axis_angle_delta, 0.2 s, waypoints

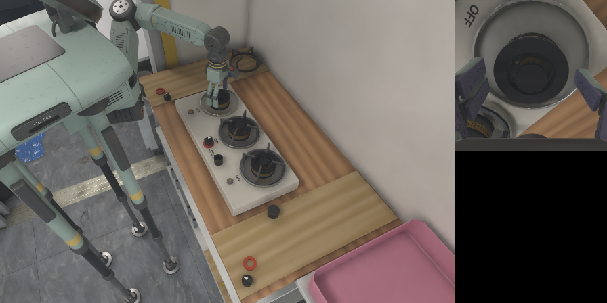R 578 -78 908, 0 0 -100, 94 35 0, 102. Base. Camera -59 -781 1763, 43 44 -79, 71 -70 -1

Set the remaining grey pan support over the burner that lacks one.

position: 0.0 0.0 0.0; gripper: 10.9
